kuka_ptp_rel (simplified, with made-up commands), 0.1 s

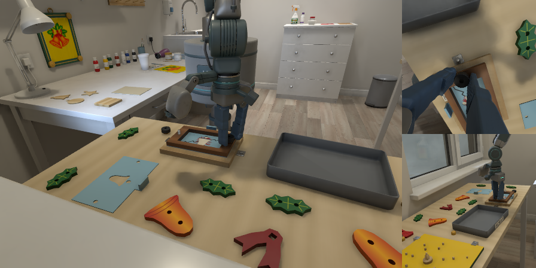R joints -13 56 94 -1 29 148, 599 126 44, 0 -1 -100, 71 -70 1, 28. Torso joints 251. Base. Camera 1124 211 340, -85 -24 -47, -26 97 -3

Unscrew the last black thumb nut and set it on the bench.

PTP_REL {A1 -0.18, A2 -0.04, A3 -0.03, A4 -0.38, A5 -0.02, A6 -5.45}
GRIP(0.0)
